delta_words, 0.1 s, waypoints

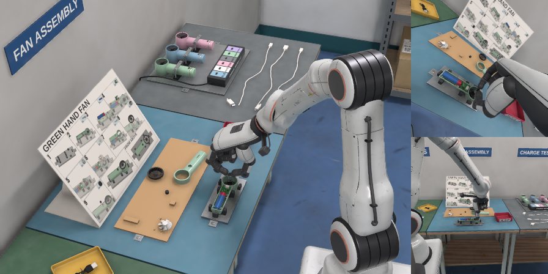R 44 1167 1218, 0 100 1, -94 -1 34, 0, tips 24 51 155, 26 80 157, 9 64 89, -14 61 80, -31 59 72. Base. Camera 2018, -2 64 77, 100 2 0

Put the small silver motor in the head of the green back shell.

R right 1 down 11 near 1 cw 1 open 1t501506497i501495497m500499501r500500500l501499501 B500500500
